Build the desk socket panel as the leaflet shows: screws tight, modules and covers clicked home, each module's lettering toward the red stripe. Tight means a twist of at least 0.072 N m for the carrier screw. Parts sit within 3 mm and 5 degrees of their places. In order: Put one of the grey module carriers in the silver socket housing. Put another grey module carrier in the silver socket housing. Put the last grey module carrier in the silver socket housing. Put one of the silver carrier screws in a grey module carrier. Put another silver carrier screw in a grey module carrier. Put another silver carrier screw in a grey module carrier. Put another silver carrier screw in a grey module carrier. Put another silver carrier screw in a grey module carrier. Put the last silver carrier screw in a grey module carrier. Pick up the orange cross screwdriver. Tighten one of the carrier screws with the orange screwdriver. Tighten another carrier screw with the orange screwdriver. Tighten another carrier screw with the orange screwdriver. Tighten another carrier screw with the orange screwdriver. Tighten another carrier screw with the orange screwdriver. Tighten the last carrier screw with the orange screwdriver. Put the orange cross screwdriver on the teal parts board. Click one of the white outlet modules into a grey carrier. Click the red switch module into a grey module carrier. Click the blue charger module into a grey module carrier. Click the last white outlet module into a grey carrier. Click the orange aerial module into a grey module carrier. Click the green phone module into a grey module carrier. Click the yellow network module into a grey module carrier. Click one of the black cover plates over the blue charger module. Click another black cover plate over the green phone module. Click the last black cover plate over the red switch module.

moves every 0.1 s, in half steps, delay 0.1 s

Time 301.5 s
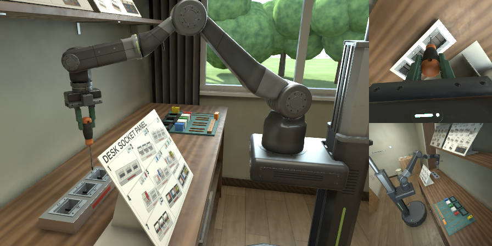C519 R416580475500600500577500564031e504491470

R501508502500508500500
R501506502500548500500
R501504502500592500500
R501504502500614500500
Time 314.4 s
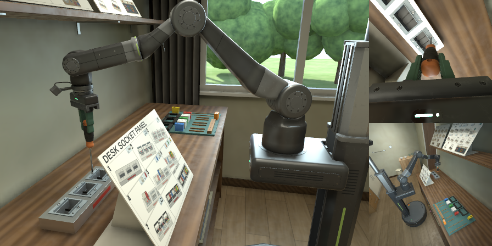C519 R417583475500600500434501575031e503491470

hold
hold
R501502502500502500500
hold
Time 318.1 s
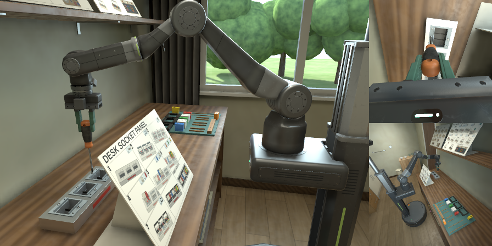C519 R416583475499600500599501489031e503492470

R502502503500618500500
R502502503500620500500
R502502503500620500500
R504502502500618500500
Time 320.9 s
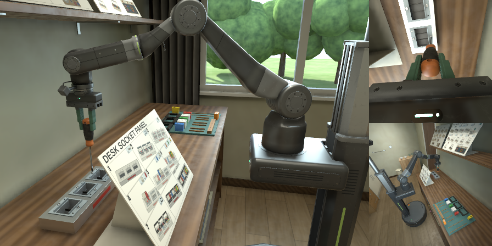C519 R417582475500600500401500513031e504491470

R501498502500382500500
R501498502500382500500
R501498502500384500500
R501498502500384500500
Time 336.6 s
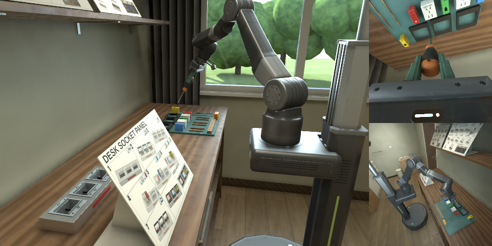C519 R509572659453587515462495408031e559478567

R564498614509482508500
R560510608510482510500
R553526596510484510500
R537542565
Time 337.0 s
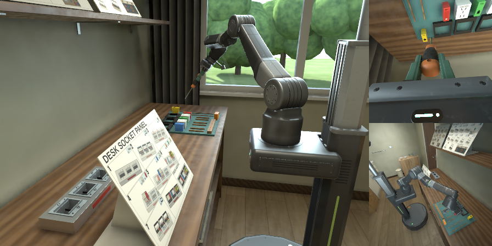C519 R522574684446583513476499403031e566495585

R520554533
R508560511501500502500
R503558500
R500552497500500500500
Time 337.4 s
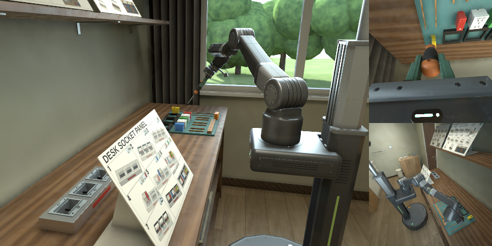C519 R526587691444582512478500402031e569509594

R500542497
R500524497
hold
hold
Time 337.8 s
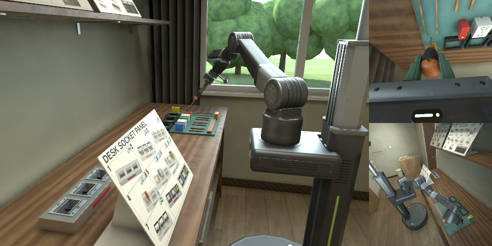C519 R526595691444582512478500402031e568514596

hold
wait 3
R501496494
hold
hold
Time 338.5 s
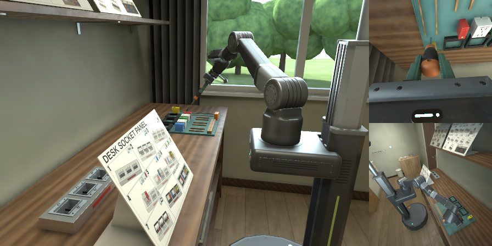C519 R526594691444582512478500402031e568513595

hold
R500508497500500500507
R502518496
R509526496499500496500
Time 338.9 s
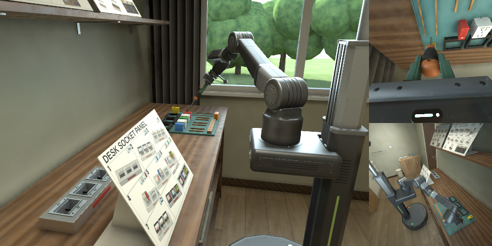C519 R526596690444582512478500402031e568513595

R520530493498500491500
R530534490497500482500
R542542488495500474507
R542548488494500469500
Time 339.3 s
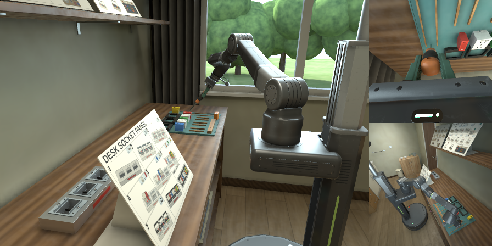C519 R531603689452587511478500402032e568515596

R539546488494500472500
R537548489494500472500
R534550492494500472500
R527550492494500472500
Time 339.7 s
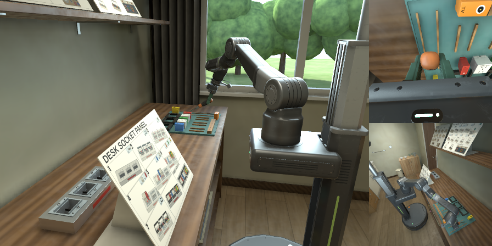C519 R539614687471595506478500402032e565520597

R524552492494500472500
R520554493494500472500
R515552493495500474500
R511540494497500480500
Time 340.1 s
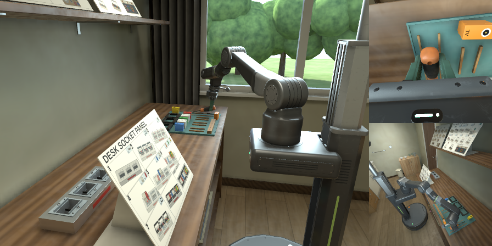C519 R544626686491600502478499402032e561531599

R508526497499500486500
R505512496498500491500
hold
hold
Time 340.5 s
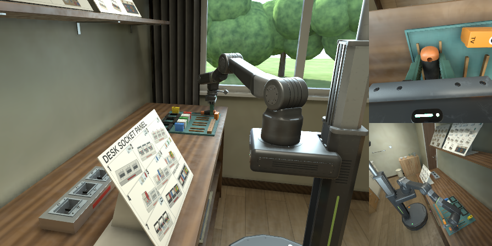C519 R545631686500600500478500402032e558539600

hold
R500498497500500500515
hold
hold
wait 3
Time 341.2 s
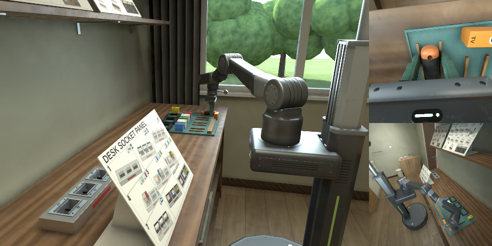C519 R545631686500600500478500402047e558539600

hold
hold
R502470499500500500516
R502444499
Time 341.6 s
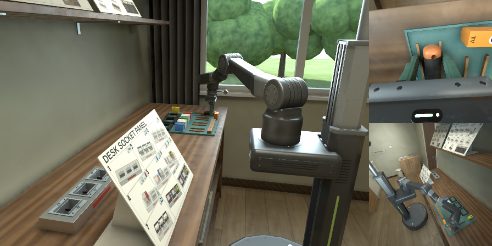C519 R545631686500600500478500402047e558539600

R503436498
R502446496
R502466496
hold
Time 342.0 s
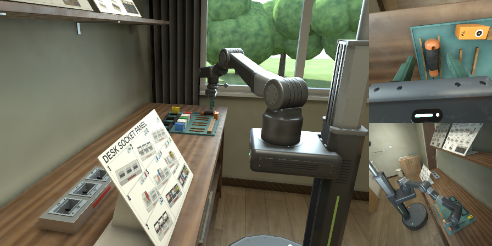C519 R545618686500600500478500402063e559530598

hold
hold
B500501500
B500510500
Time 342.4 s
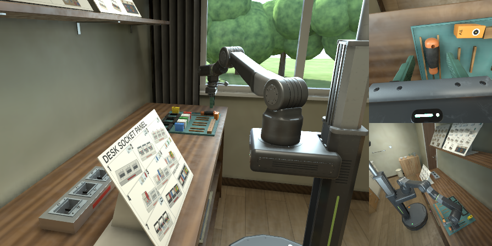C519 R545618686500600500478500402063e559531598

R500498497 B501523500
B501532500
B501530500
B500517500
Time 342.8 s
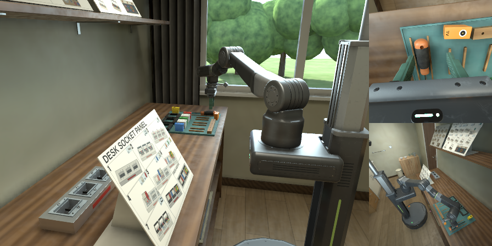C519 R543618678500600500478500402063e557530590

hold
hold
hold
hold
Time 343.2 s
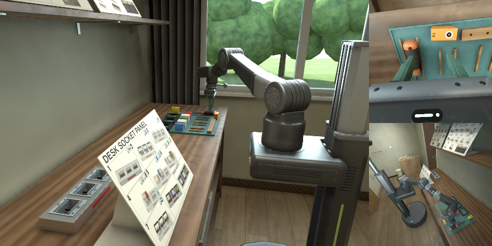C519 R542619674500600500478500402063e556532586

hold
hold
hold
R487498483500514500500
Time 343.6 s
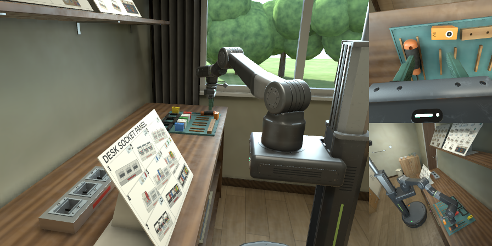C519 R542618674500600500478500402063e556531586

R469496463500532500500
R449494443500550500500
R435496428500564500500
R429498423500570500500
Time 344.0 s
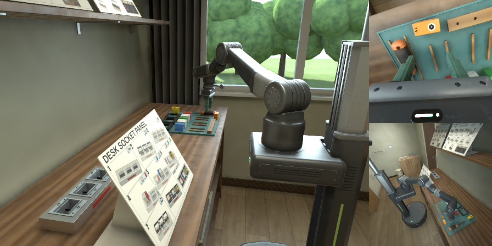C519 R536618667500600500457500410063e552523583

R429498423500570500500
R432498424500570500500
R431498422500572500500
R429496423500572500500
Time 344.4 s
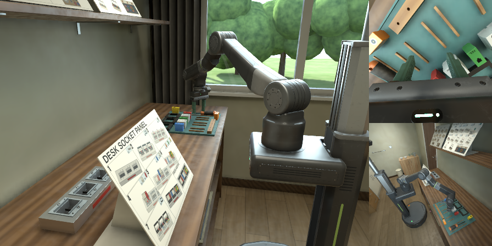C519 R520618650500600500417500444063e543512574

R430496425498570501500
R433498425500568503500
R437498430501564502500
R452498446500550500500
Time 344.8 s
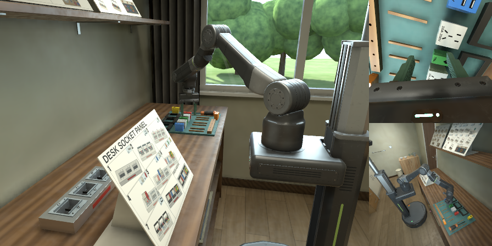C519 R504618634500600500400500494063e534505564

R472498466500532500500
R488498484498516501500
hold
R502498499500500500500
